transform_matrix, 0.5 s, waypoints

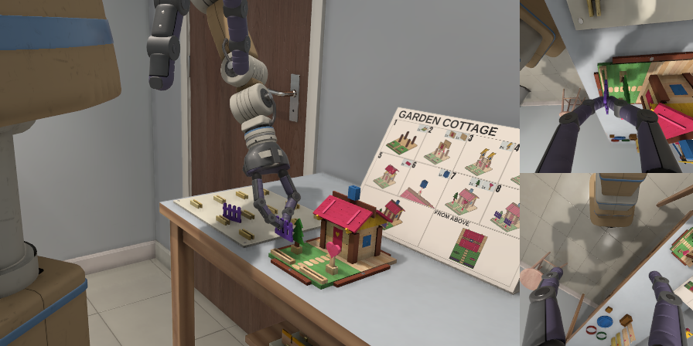R 346 -50 386, 0 0 -100, 0 100 0, 126, tips 0 -74 146, 0 74 147. L 276 410 70, 40 -34 -85, 61 79 -3, 0, tips 0 7 145, 0 -7 146. Base. Camera 536 -445 417, -32 91 -28, 94 34 3
right matrix: -1.000 0.000 -0.002 0.346 0.000 1.000 -0.003 -0.050 0.002 -0.003 -1.000 0.386; gripper: 0.126; thumb: 0.000 -0.074 0.146; index: 0.000 0.074 0.147
left matrix: -0.681 0.611 0.402 0.276 0.507 0.791 -0.344 0.410 -0.528 -0.030 -0.848 0.070; gripper: 0.000; thumb: 0.000 0.007 0.145; index: 0.000 -0.007 0.146
base: 0.000 0.000 0.000

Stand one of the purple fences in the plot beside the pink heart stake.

left matrix: -0.691 0.603 0.399 0.343 0.492 0.797 -0.351 0.357 -0.529 -0.046 -0.847 0.066; thumb: 0.000 -0.018 0.129; index: 0.000 0.031 0.119
